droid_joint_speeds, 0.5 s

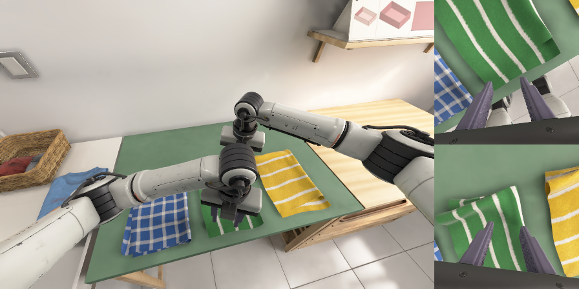R joints 75 21 -82 82 -106 88 72, 521 -72 862, 6 4 -100, -21 -98 -5, 49. L joints 55 5 -72 108 -122 114 79, 322 -24 861, 1 4 -100, -21 -98 -4, 51. Torso joints 368. Base. Head 0 45. Camera 151 0 1339, 71 0 -71, 0 -100 0

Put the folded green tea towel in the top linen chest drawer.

[0.00, 0.00, 0.00, 0.00, 0.00, 0.00, 0.00, 0.62, 0.00, 0.00, 0.00, 0.00, 0.00, 0.00, 0.00, 0.60, 0.000, 0.000, 0.000, 0.543, 0.00, 0.00]
